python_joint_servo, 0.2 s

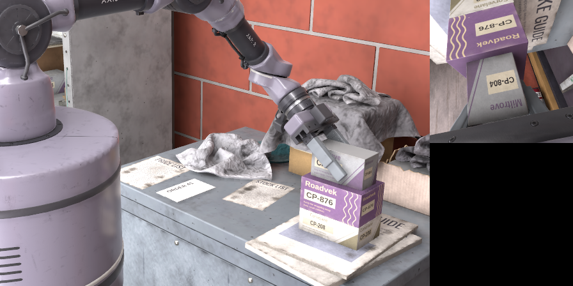R joints 47 78 57 -83 71 -74, 296 -586 163, -52 -58 -63, 74 -67 0, 54. Torso joints 488. Camera -970 -306 666, 94 -1 -34, 0 -100 2
arm.servo_j([0.824, 1.363, 0.996, -1.444, 1.242, -1.285])
arm.gripper.move(0.054)
torso.move(0.488)

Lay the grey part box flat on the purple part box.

arm.gripper.move(0.067)
